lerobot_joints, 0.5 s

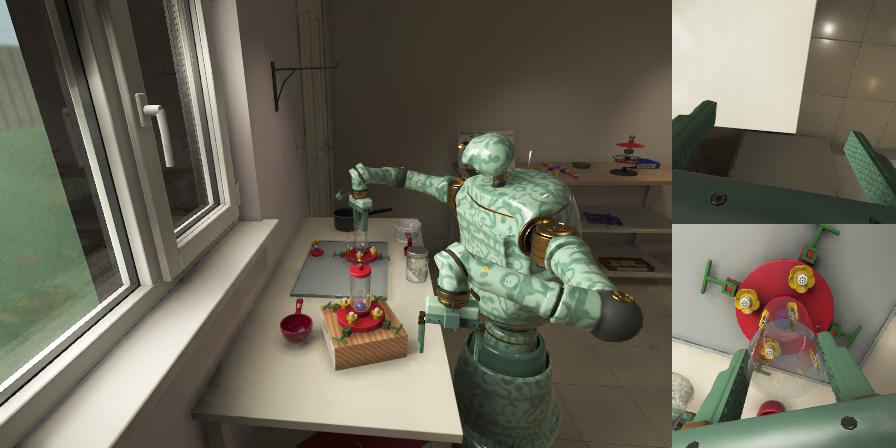R joints 101 70 -73 111 141 -130 -106, 470 -363 953, 0 0 -100, 24 -97 0, 56. L joints 100 73 -76 117 132 -127 151, 460 380 934, 6 11 -99, -90 44 0, 110. Torso joints 214. Base. Camera 826 1015 1525, -17 -91 -37, -98 20 -4
{"right_j1.pos": 100.8, "right_j2.pos": 70.1, "right_j3.pos": -72.9, "right_j4.pos": 110.9, "right_j5.pos": 141.0, "right_j6.pos": -129.7, "right_j7.pos": -105.7, "right_grip.pos": 51, "left_j1.pos": 100.0, "left_j2.pos": 73.3, "left_j3.pos": -75.8, "left_j4.pos": 117.1, "left_j5.pos": 131.8, "left_j6.pos": -127.3, "left_j7.pos": 151.4, "left_grip.pos": 100, "t1.pos": 213.8, "forward.pos": 0.0, "left.pos": 0.0, "turn_left.pos": 0.0}

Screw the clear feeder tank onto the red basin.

{"right_j1.pos": 106.0, "right_j2.pos": 70.6, "right_j3.pos": -80.3, "right_j4.pos": 110.7, "right_j5.pos": 139.0, "right_j6.pos": -125.0, "right_j7.pos": -59.7, "right_grip.pos": 43, "left_j1.pos": 100.0, "left_j2.pos": 73.2, "left_j3.pos": -75.8, "left_j4.pos": 117.0, "left_j5.pos": 131.8, "left_j6.pos": -127.4, "left_j7.pos": 151.5, "left_grip.pos": 100, "t1.pos": 213.6, "forward.pos": -0.1, "left.pos": 0.0, "turn_left.pos": 0.0}
